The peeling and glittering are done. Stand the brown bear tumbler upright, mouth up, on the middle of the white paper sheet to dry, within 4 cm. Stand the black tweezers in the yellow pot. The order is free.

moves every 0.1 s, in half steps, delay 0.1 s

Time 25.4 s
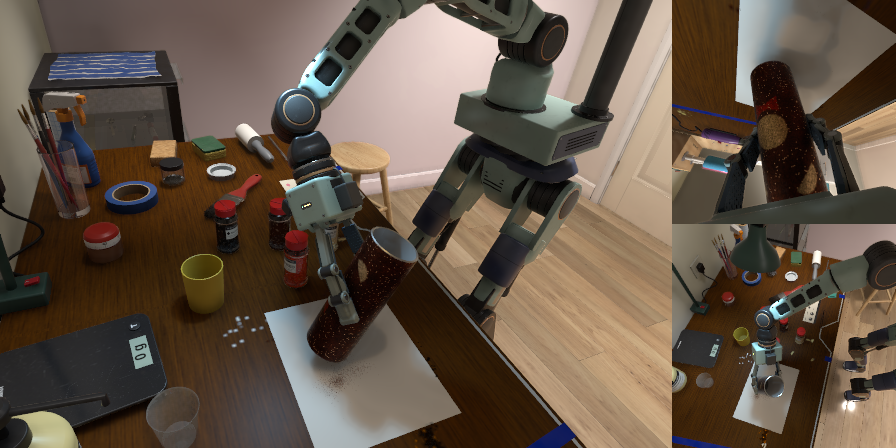C534 R519613367541574446556527578071e540516462

R500500496500524469500
R500502496501522471500
R501502497500520474500
R501502497499518479500
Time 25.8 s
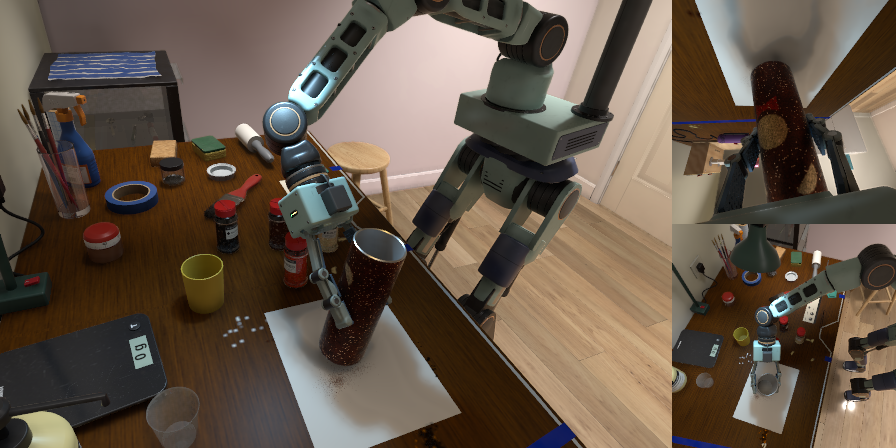C534 R519613366546564439573512567071e537521464

R501504497499514484500
R502506499500510488500
R500506500500506493500
hold
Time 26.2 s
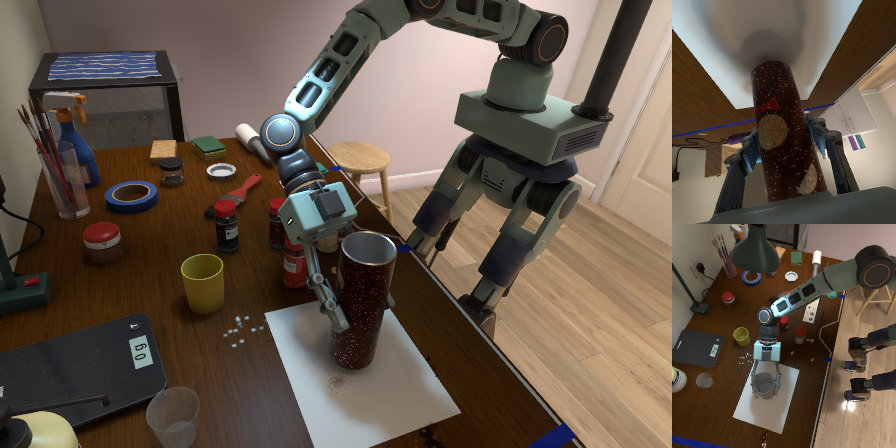C534 R519614366547558433581501558071e535524466

hold
hold
R501502502
R501506502
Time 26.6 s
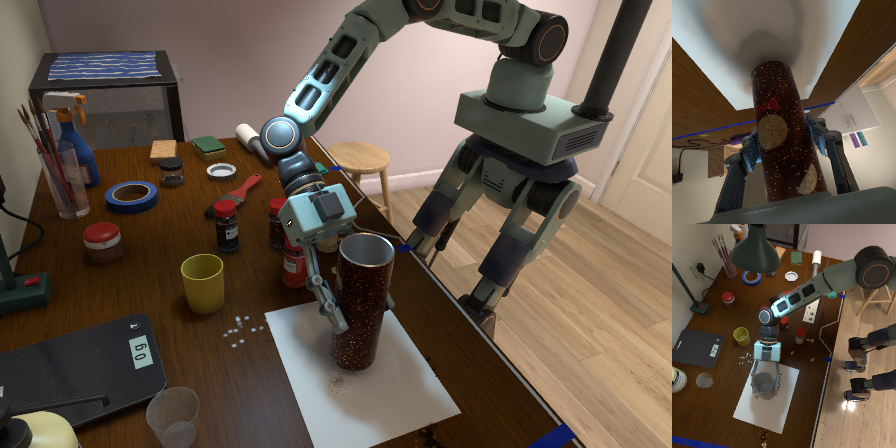C534 R519615366547558433582500557071e535525466

R500508500
R500508500
R500508500
R498508501
